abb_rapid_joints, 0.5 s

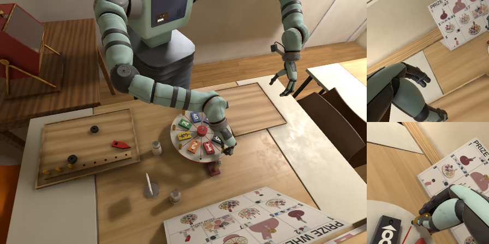R joints 72 39 -67 73 59 -67 80, 665 -142 96, 5 2 -100, 100 -2 5, 4, tips 13 31 105, 18 47 106, 4 49 106. L joints 96 64 -99 86 -88 32 -158, 622 193 192, -7 -29 -96, -97 26 -1, 57, tips 13 -4 104, 18 -74 105, 4 -74 105. Torso joints 218. Base. Camera 765 -479 706, -40 39 -83, 62 78 7
T_ROB_R: MoveAbsJ [72.4,39.3,-67.2,73.1,58.6,-66.8,80.2], vmax, fine, tool0;
T_ROB_R: g_MoveTo 4.4;
T_ROB_R: Set_thumb [12.8,31.0,104.9];
T_ROB_R: Set_index [18.1,46.7,106.2];
T_ROB_R: Set_middle [3.8,49.4,105.5];
T_ROB_L: MoveAbsJ [95.8,64.4,-98.7,85.9,-87.9,32.1,-158.0], vmax, fine, tool0;
T_ROB_L: g_MoveTo 57.4;
T_ROB_L: Set_thumb [12.7,-4.2,104.3];
T_ROB_L: Set_index [17.7,-74.2,105.0];
T_ROB_L: Set_middle [3.7,-74.3,105.4];
Set_torso [218.2];
Set_base [0.0,0.0,0.0];

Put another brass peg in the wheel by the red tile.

T_ROB_R: MoveAbsJ [72.1,39.1,-67.4,73.2,58.1,-66.7,80.6], vmax, fine, tool0;
T_ROB_R: g_MoveTo 0.0;
T_ROB_R: Set_thumb [15.8,43.0,100.9];
T_ROB_R: Set_index [17.1,38.7,102.2];
T_ROB_R: Set_middle [3.8,43.4,102.5];
T_ROB_L: g_MoveTo 57.9;
T_ROB_L: Set_thumb [12.8,-4.2,104.2];
T_ROB_L: Set_index [17.6,-74.4,105.0];
T_ROB_L: Set_middle [3.8,-74.5,105.4];
